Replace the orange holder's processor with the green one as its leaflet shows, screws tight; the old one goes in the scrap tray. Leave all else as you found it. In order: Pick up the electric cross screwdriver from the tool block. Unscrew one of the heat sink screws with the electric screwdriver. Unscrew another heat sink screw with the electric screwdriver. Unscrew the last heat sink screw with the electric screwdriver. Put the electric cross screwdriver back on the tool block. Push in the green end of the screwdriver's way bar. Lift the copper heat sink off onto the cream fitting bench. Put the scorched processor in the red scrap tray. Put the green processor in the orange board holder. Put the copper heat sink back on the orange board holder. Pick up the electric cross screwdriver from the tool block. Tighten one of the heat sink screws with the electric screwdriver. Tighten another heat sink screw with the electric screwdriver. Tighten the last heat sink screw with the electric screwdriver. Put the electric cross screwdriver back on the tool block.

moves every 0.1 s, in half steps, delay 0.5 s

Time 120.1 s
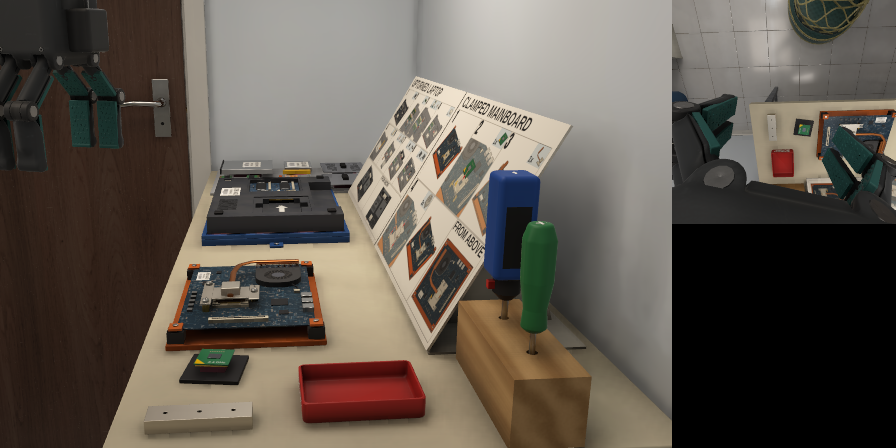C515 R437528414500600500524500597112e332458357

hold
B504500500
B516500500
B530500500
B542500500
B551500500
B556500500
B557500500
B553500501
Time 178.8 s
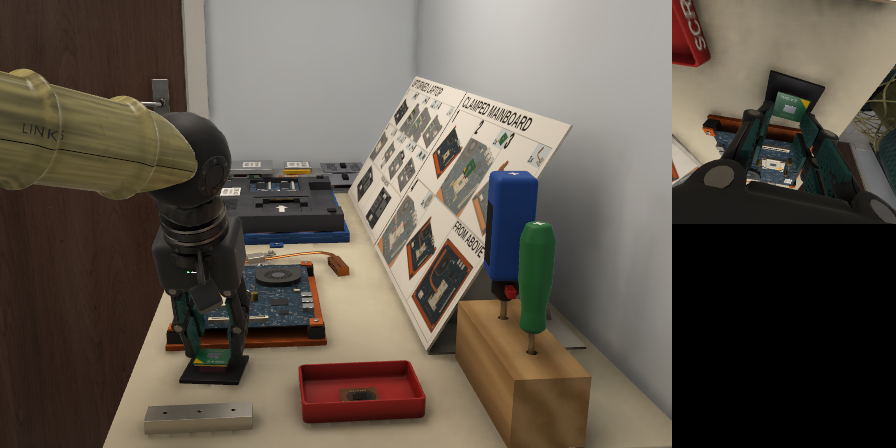C515 R467581437503591542400500508037e395498320

R500450504
R500442506500504500500
R501452514500516500500
R503470524500526500500
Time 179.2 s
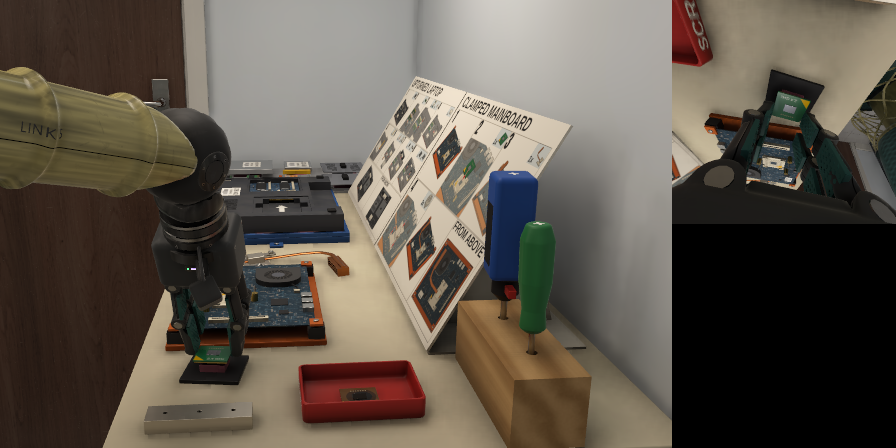C515 R467578437503591542400500508037e394499320

R503486530500532500500e497462526
R504496530500536500500
R504498530500536500500
R502498532500536500500
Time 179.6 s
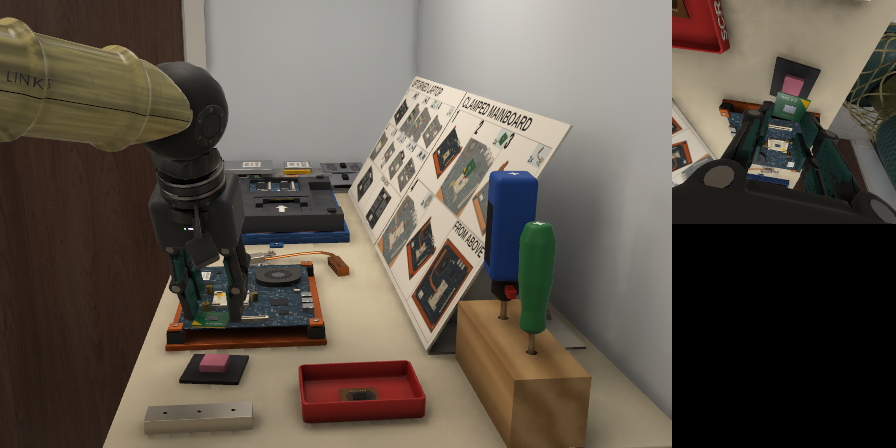C515 R467567439506591542401500513037e391493322

R502498532500536500500
R503498530500536500500
R503498530500536500500e493438562
R503498530500536500500e493438568
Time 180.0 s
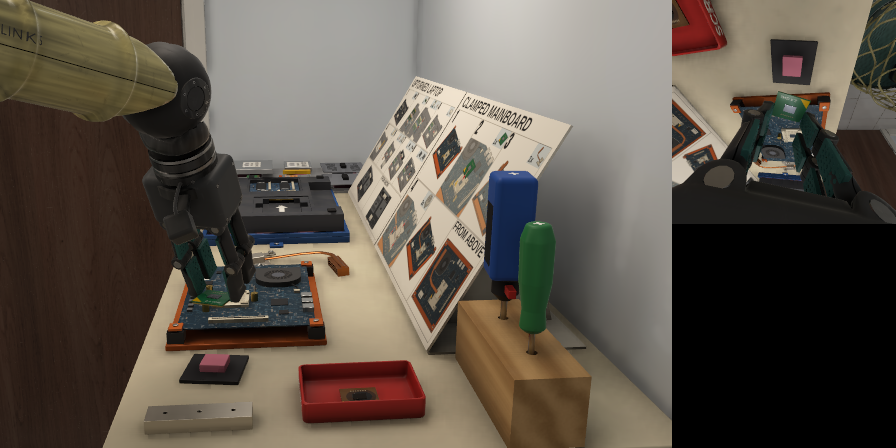C515 R468565445516591539408500538037e390483329

R505498528500536498500e490434578
R504498530500536498500
R502498532500536500500
R503498530498536500500
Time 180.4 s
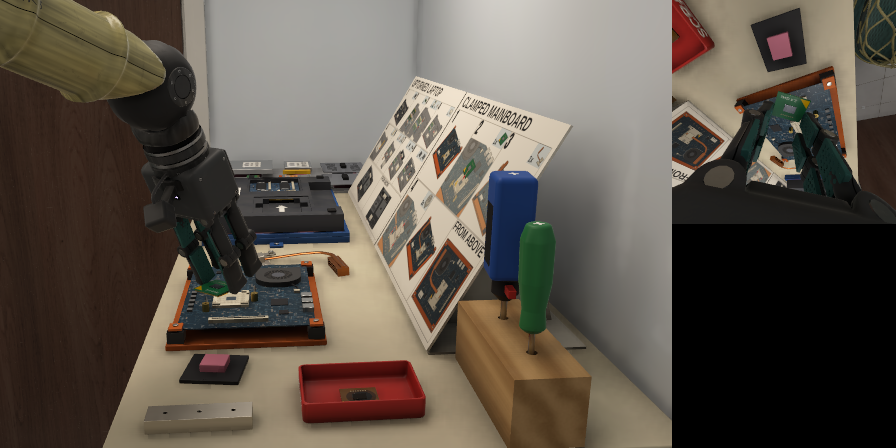C515 R468565452526591533422500562037e389469342

R503498530498534500500
R503498530500534500500
R503498530500536500500e483456603
R503498530500536500500e483462603
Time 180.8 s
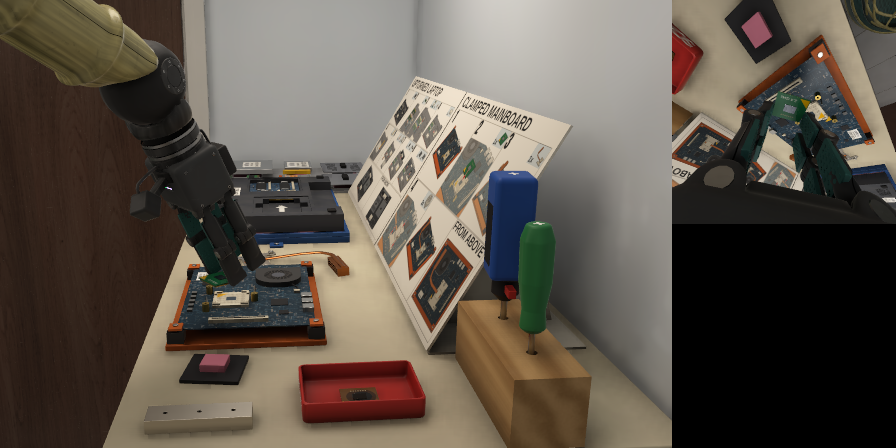C515 R469565458534590525441500581037e386454360

R503498530500534500500e483468601
R503502526500532500500e485474597
R501518520500526500500e494484586
R501534514498518498500e504494572
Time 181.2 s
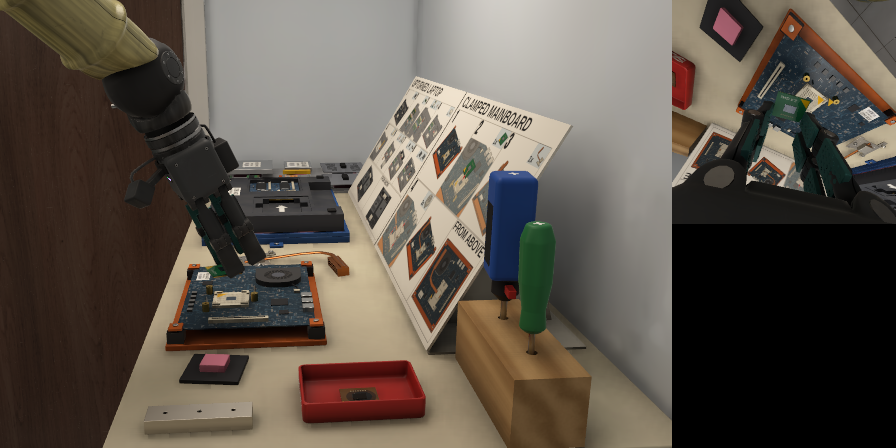C515 R470564465539591515465500594037e382443383

R502540508e511500555
R500534502500502500500e510502537
R498520500e505502518
Re502500506
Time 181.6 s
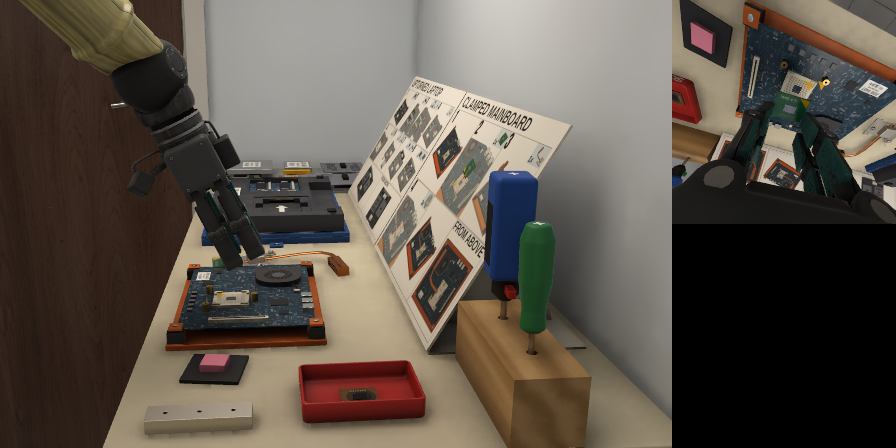C515 R470566471542591505488500599037e379437403

hold
hold
R500508500
R502516500500502502500
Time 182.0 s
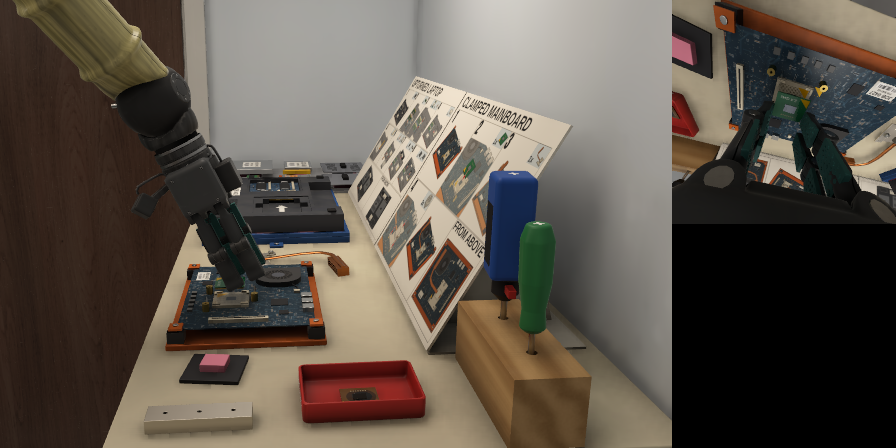C515 R470573472542591503492500600037e381438412

R502516500
R502510500
R498508500
R498506500
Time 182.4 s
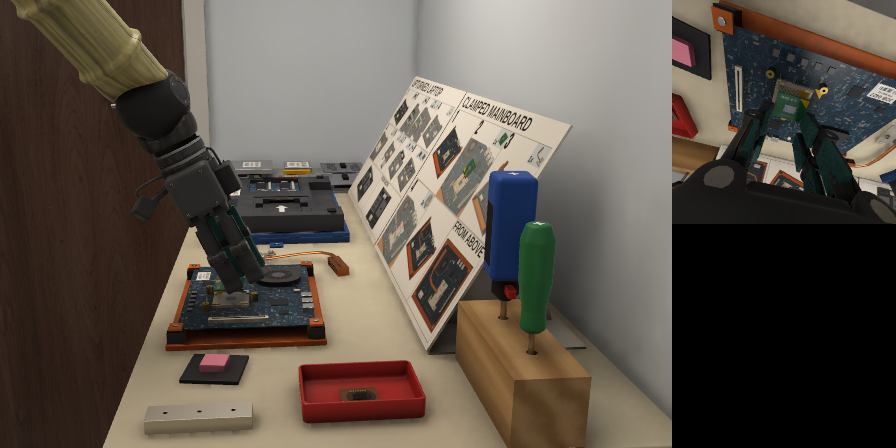C515 R470573472542591503492500600037e381438413

R500504500
hold
hold
R500500500
